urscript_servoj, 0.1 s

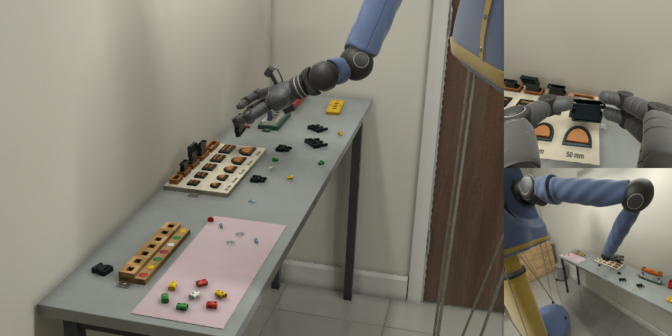R joints -14 85 -51 112 44 -36 162, 551 -701 111, 82 -31 -48, -30 -95 10, 43, tips 0 -35 160, 15 26 158, -15 36 161. Torso joints 881. Base. Camera 647 1338 722, -6 -93 -35, -100 6 1
servoj([-0.2420, 1.4764, -0.8955, 1.9474, 0.7703, -0.6309, 2.8332])
rq_move(183)
set_thumb([0.000, -0.035, 0.160])
set_index([0.015, 0.026, 0.158])
set_middle([-0.015, 0.036, 0.161])
set_torso([0.881])
set_base([0.000, 0.000, 0.0000])

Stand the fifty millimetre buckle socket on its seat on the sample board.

servoj([-0.1864, 1.4106, -0.8541, 1.8855, 0.6904, -0.6489, 2.8437])
rq_move(208)
set_thumb([0.000, -0.028, 0.157])
set_index([0.015, 0.026, 0.159])
set_middle([-0.015, 0.024, 0.156])
set_base([0.000, 0.000, -0.0002])
